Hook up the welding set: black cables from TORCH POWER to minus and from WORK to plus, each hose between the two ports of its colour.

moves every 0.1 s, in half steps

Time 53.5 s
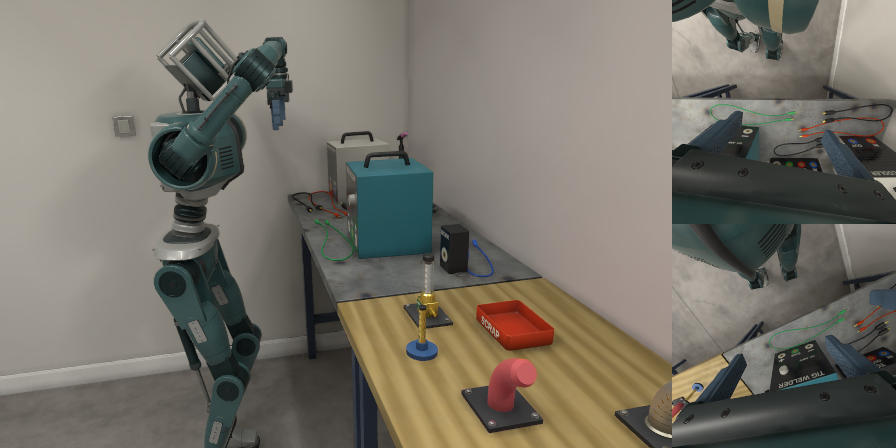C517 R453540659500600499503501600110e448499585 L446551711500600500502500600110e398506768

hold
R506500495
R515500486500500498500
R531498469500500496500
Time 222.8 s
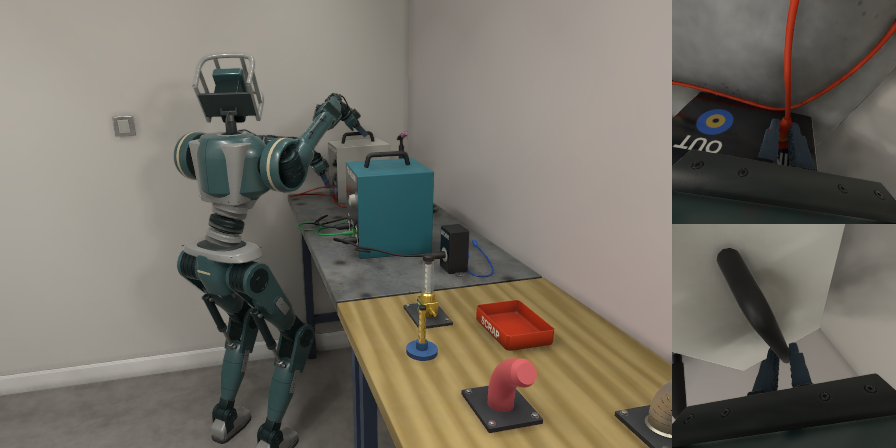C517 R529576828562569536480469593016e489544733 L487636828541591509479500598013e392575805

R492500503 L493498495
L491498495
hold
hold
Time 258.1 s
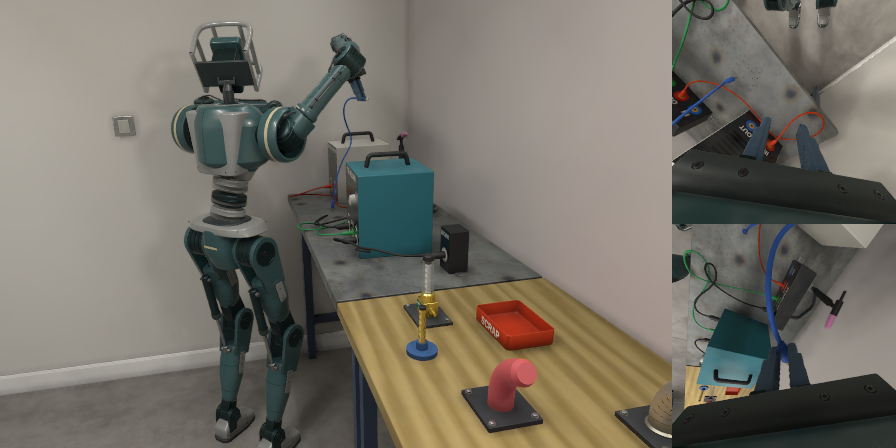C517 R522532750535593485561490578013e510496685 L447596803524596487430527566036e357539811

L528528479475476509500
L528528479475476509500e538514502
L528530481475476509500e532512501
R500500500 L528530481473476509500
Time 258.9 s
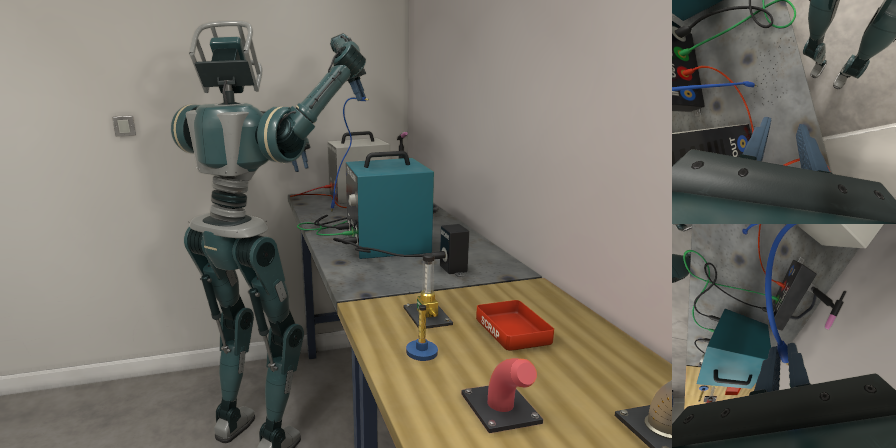C517 R522532750535593485561490578013e510496685 L460608794521588458409533523036e372548811

L530528481475476509500
L530526481475476509500
L530526481475476509500
L530528481475476509500
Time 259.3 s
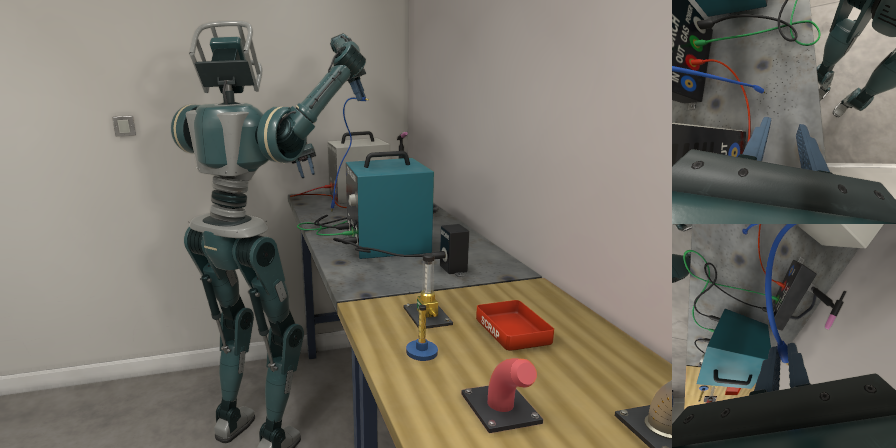C517 R522532750535593485561490578013e510496685 L466614789524580445404528500036e378555810

L530528481475476509500
L530526481473476509500
L530526483473476509500
L530528483475476509500
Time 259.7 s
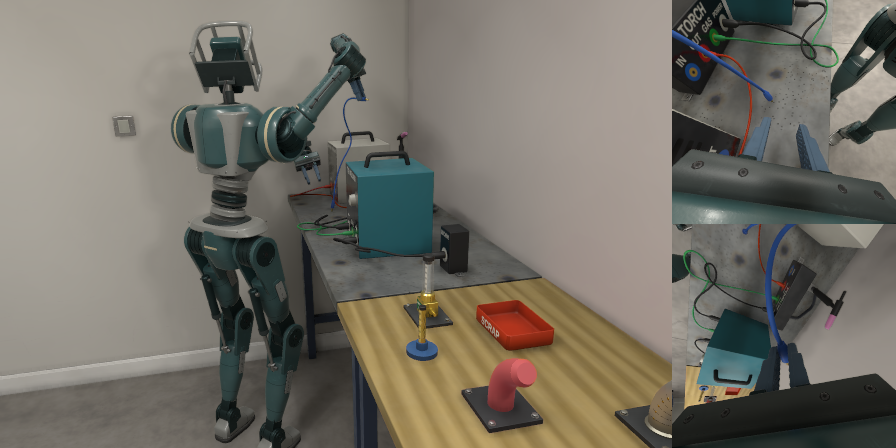C517 R522532750535593485561490578013e510496685 L473620785529570435404519478036e383563808

L532526483475476509500e519528488
L530526483475474509500
L530528481475476509500
L528528481475476509500
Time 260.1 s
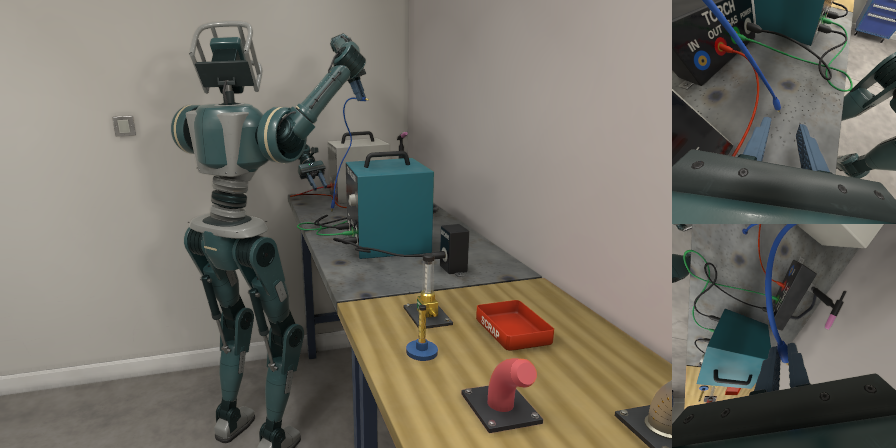C517 R522532750535593485561490578013e509496685 L479626781537559428409506458036e388570805

L526528481475476509500
L522530482475476509500e502550482
L518532480475476509500e498556480
L514528482479480508500e494552479
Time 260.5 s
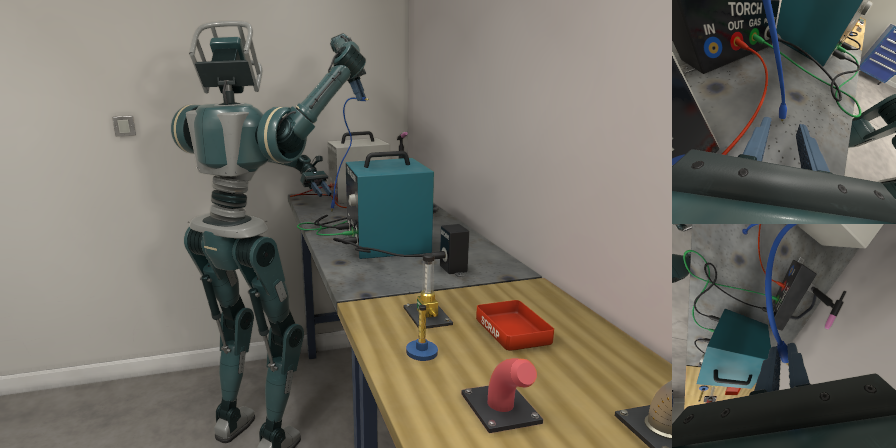C517 R522532750535593485561490578012e509496685 L484632777546548425418491443036e389580801

L513522485482484506500e496536484
L509516489488488503500
L506510495494492503500
L502504498
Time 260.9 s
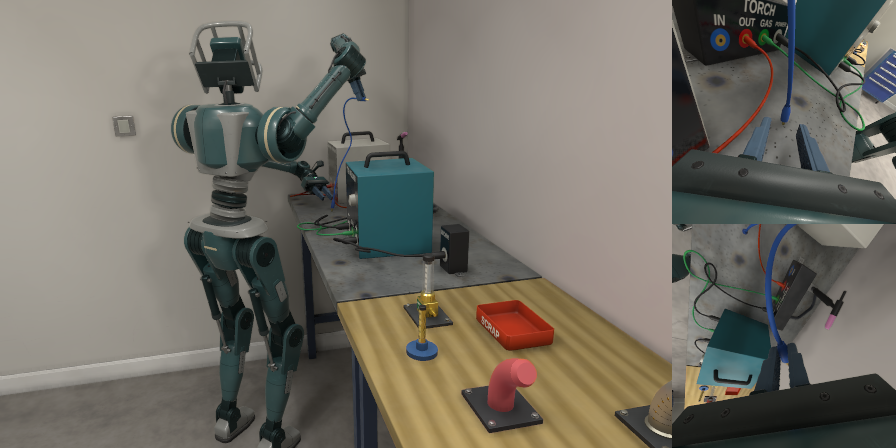C517 R522532750534593485561490578012e509496685 L486635775551544426423484438036e388586799

L500502500498500500500
hold
hold
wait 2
L500498498
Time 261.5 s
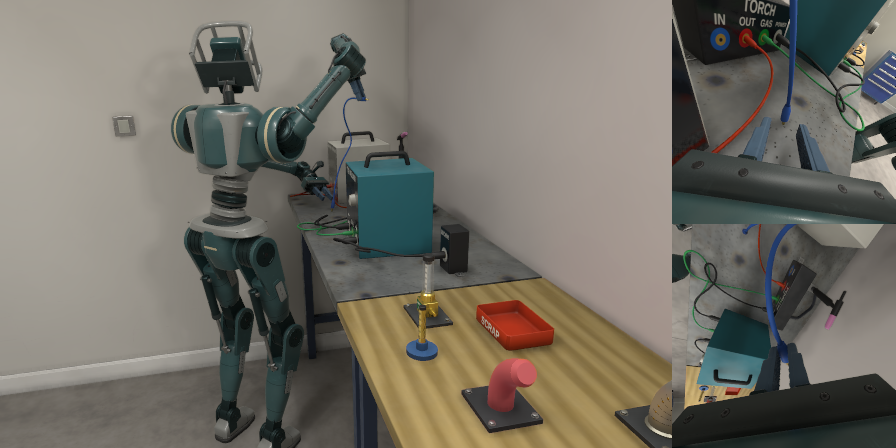C517 R522532750535593485561490578012e509496685 L485635775551543425423483438036e388586799

hold
hold
hold
L505502493500500502492
L511504485500500504500
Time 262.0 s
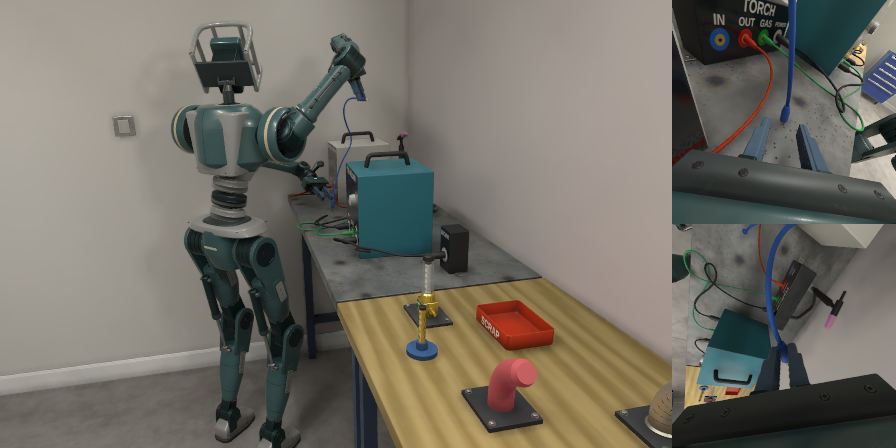C517 R522532750535593485561490578012e509496685 L486635774550543425423483438036e389586799

L517508472501500508500
L521512466501502510500
L521516466
L517516470500500504500
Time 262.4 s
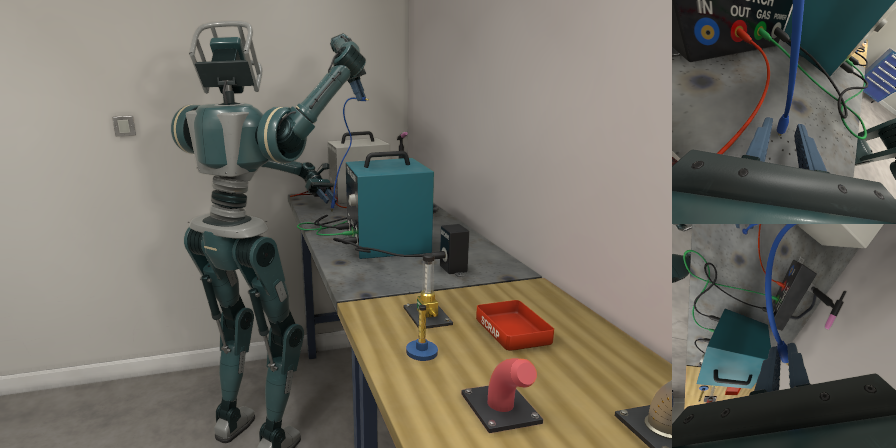C517 R522532750535593485561490578012e509496685 L490637768547546425423479439028e394586796

L512514479
L509508487
hold
hold
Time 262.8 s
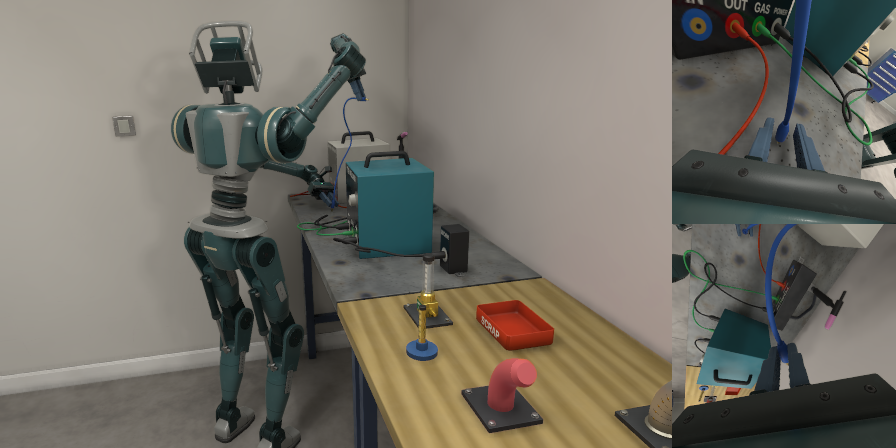C517 R522532750535593485561490578012e509496685 L492639764547547425424479439028e396587794

L500500500500500500472
L500500500
hold
hold
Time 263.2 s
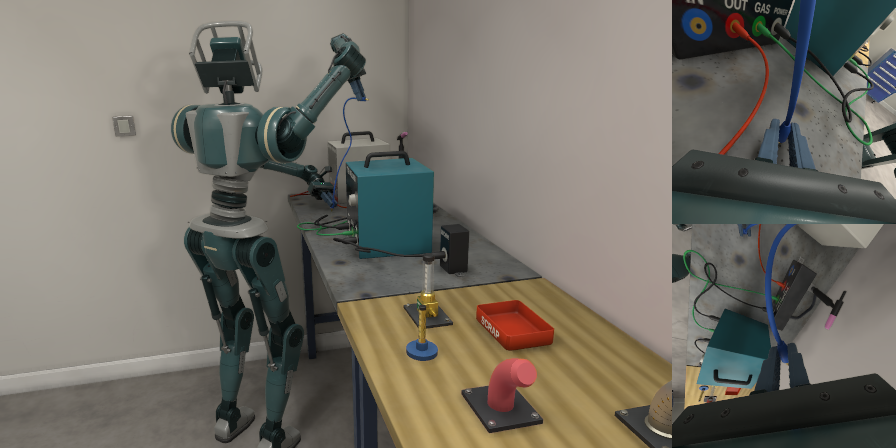C517 R522532750535593485561490578012e509496685 L492639764547547425424479439013e396587794

hold
hold
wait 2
L496488500
L490474499
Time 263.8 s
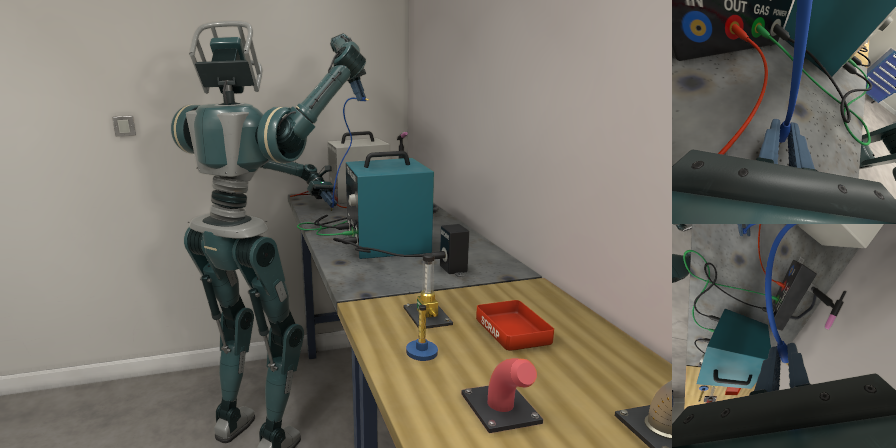C517 R522532750534593485561490578012e509496685 L491638764547547425424479439013e395587795

L484462502506506495500
R500502500 L480458504511514493500
R500512502500498500500 L481466510517520492500e492462519
R500526504500494500500 L481480514521524490500
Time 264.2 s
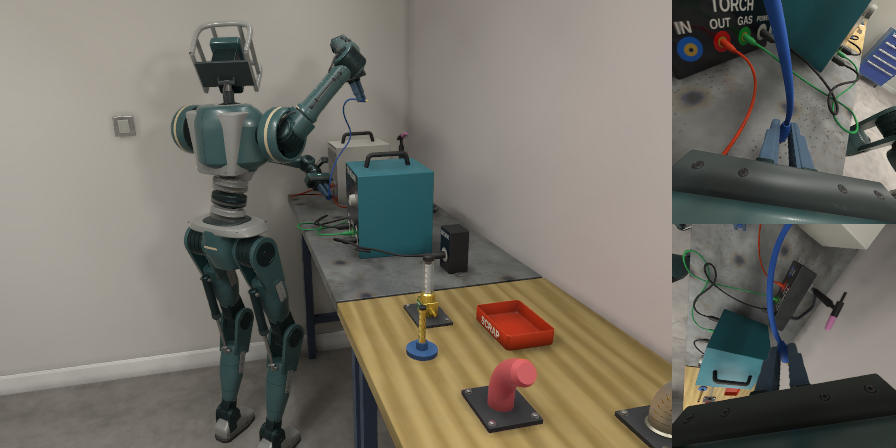C517 R522534751535593486560490579012e510496685 L487630766542552425417489446013e392581800

R499544508498488500500 L486490518523526488500
R499558510498484500500e514514499 L488496517525526489500
R499566510498482500500e514516499 L488498517525524489500
R499566510498482500500e516518500 L488500519525524489500
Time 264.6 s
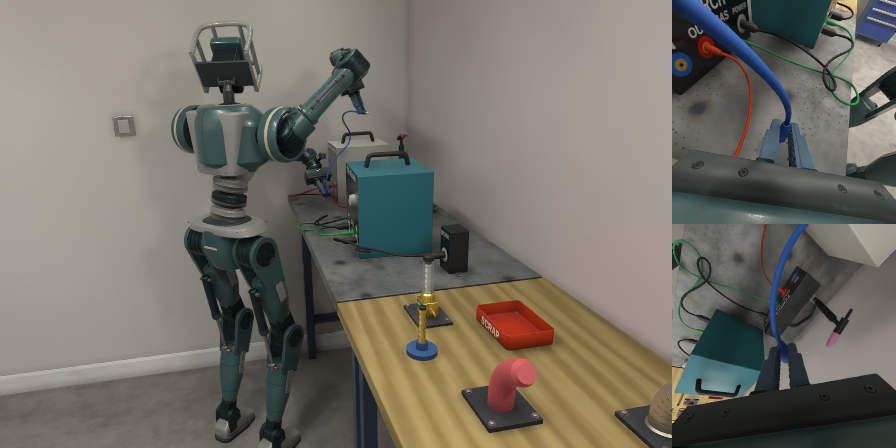C517 R522547753536592488550491586012e513499684 L484630770533562429408505462013e393576801

R497568512498484500500e519520504 L488502519523526490500
R497568512498484500500e517522506 L492502519523526488500
R499568512498482500500e517522506 L490504519525526487500
R499568512498482500500e515522509 L490504519525526489500
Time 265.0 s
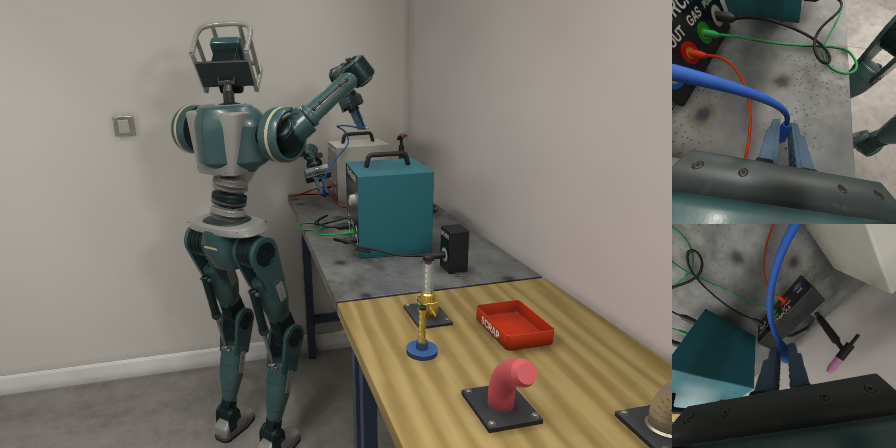C517 R522562755538592492539493592012e516504686 L482630774526572435403519483013e395573801

R497566510498482500500e515522511 L490504519525524489500
R499568510498482500500e513524511 L490504521523524488500
R499568512498482500500e511522513 L490502521523524488500
R499566512498484500500 L490504521525526489500
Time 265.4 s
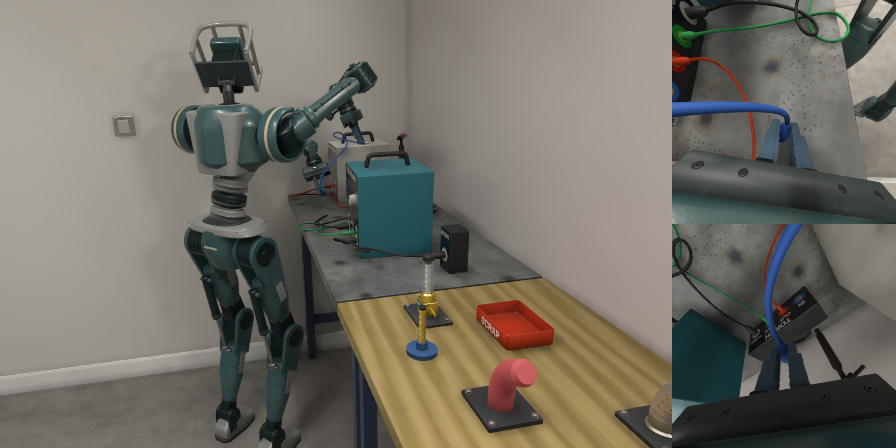C517 R521577757538592495526494596012e519509689 L480631779521581445404529505013e395569802

R497566512498484500500 L492502521525526489500
R497568510498482500500e521544514 L492502521523524490500
R499568510498482500500e521546514 L492502521523524490500
R499568512500482500500 L492502521525526487500
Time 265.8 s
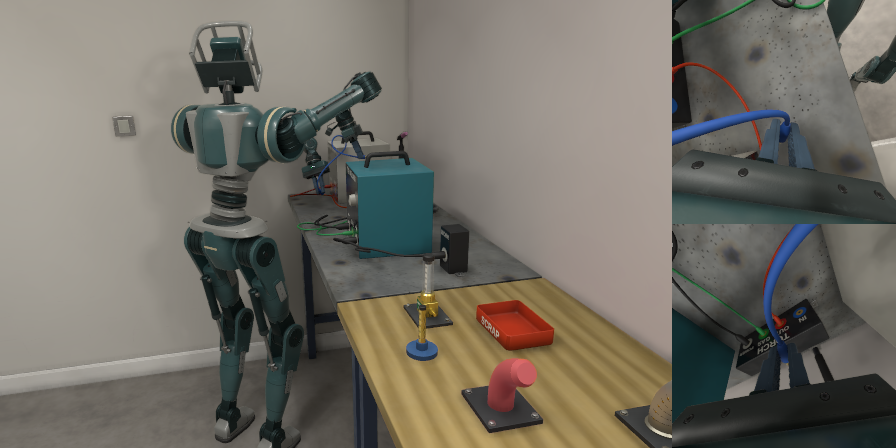C517 R521591760539592499514496599012e523517692 L479631783519588456410533529013e394566803

R497566512498482500500 L492502521525526487500
R497566510498482500500 L490502521523524490500
R499566512498484500500e512544517 L492502523523524490500
R499568510498484500500e514550517 L494502523525526487500e491480509
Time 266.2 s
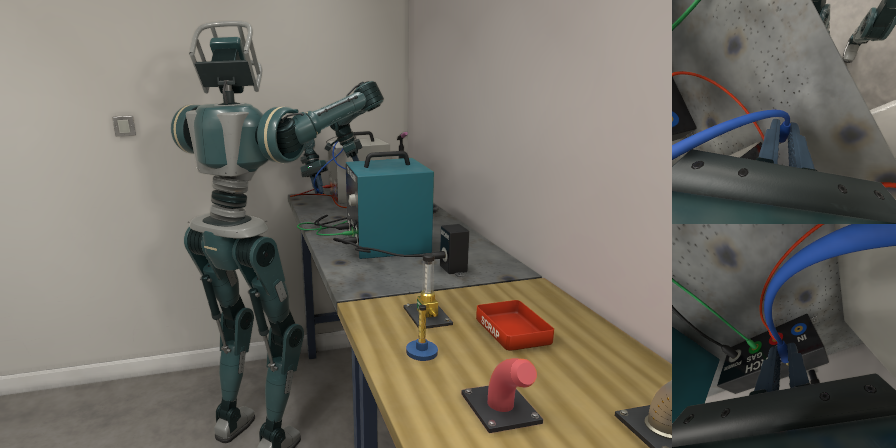C517 R520606762538592502500498600012e525525696 L477632788520593469421534551013e392563805

R499568510498482500500e508542517 L494502521525526489500
R497566510498482500500 L492500521523524490500
R497566512498482500500 L492502521523524490500
R499566512500482500500e507550511 L494500523525524487500
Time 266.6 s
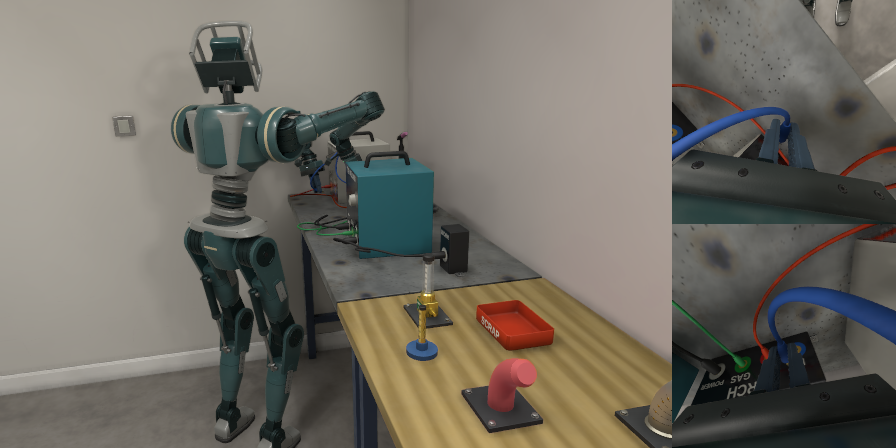C517 R520621765538592506487499599012e526533700 L476632793524596482435529570013e390560806

R503564512500484500500e507552509 L494500523525526487500
R511560511498486500500 L492500521523526490500
R523550512498490498500 L494500521523524490500
R531538511 L496500522523524490500
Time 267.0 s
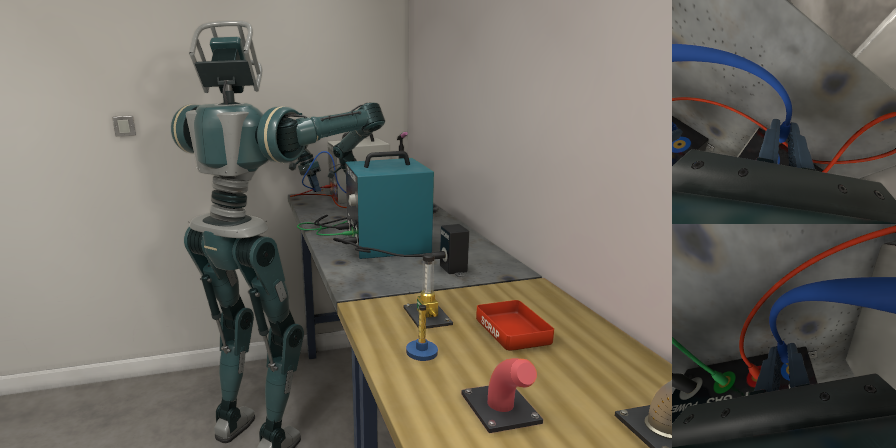C517 R523633767538592508478501598012e527543702 L474632797530595495452520586013e386558808

R527522507 L496500522525526489500
R519512504 L498502522525526487500
R510504501 L502504522523524488500
L508506521523524490500
